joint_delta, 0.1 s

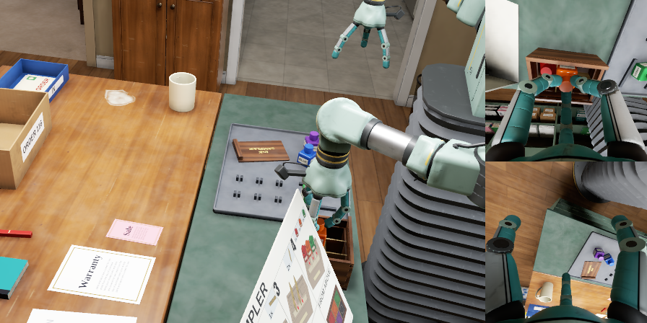R joints 99 43 -82 127 -117 120 134, 380 -173 1021, 0 0 -100, 0 100 0, 142, tips 0 -82 147, 71 41 147, -71 41 147. L joints 84 80 -87 107 -126 107 -54, 394 477 910, -2 0 -100, 70 -72 -1, 17, tips 0 16 146, 14 -8 146, -16 -8 146. Torso joints 344. Base. Camera 394 1377 1635, 15 -81 -56, -96 -25 10

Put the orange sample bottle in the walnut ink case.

L466502496500510444525486t500480489i475513483m525516482 B500500500
